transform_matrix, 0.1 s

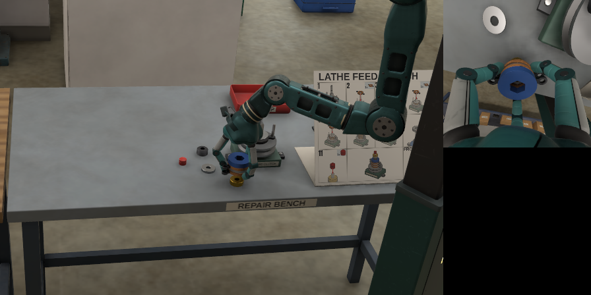R 342 154 49, 0 -1 -100, -71 -70 1, 50, tips 0 -34 152, 30 17 152, -27 16 152. Base. Camera -626 1405 1087, 54 -66 -53, -73 -68 9
matrix: 0.702 -0.712 -0.003 0.342 -0.712 -0.702 -0.007 0.154 0.003 0.007 -1.000 0.049; gripper: 0.050; thumb: 0.000 -0.034 0.152; index: 0.030 0.017 0.152; middle: -0.027 0.016 0.152
base: 0.000 0.000 0.000

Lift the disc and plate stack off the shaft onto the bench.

matrix: 0.701 -0.713 0.002 0.342 -0.713 -0.701 -0.004 0.154 0.004 0.001 -1.000 0.030; gripper: 0.036; thumb: 0.000 -0.001 0.136; index: -0.010 -0.009 0.125; middle: 0.011 -0.004 0.127
